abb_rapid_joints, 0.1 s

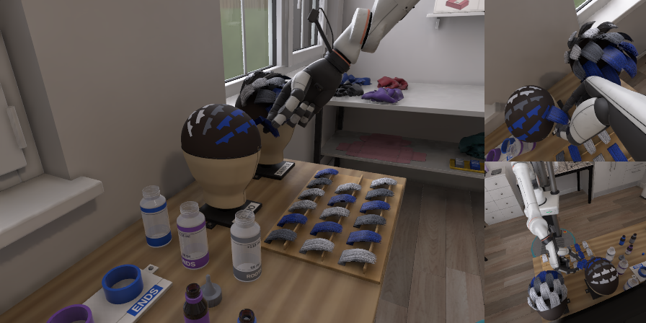R joints -13 35 101 66 23 -6, 721 297 214, 1 82 -57, 81 -34 -48, 18, tips 21 39 176, 22 93 178, 9 64 89, -14 60 80, -31 60 72. Torso joints 541. Base. Camera 222 884 449, 66 -64 -39, -71 -71 -4
MoveAbsJ [-12.8,34.7,100.6,66.2,23.4,-6.4], vmax, fine, tool0;
g_MoveTo 18.0;
Set_thumb [21.3,39.2,176.3];
Set_index [21.8,93.0,178.1];
Set_middle [9.2,64.0,89.2];
Set_ring [-14.1,60.3,79.7];
Set_little [-31.3,59.8,72.1];
Set_torso [540.6];
Set_base [0.0,0.0,0.0];

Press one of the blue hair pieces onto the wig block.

MoveAbsJ [-12.8,34.7,100.6,66.4,23.4,-6.5], vmax, fine, tool0;
g_MoveTo 3.0;
Set_thumb [22.4,52.0,173.3];
Set_index [23.6,80.4,174.6];
Set_middle [9.2,63.5,89.5];
Set_ring [-14.3,60.6,79.5];
Set_little [-30.6,59.4,72.4];
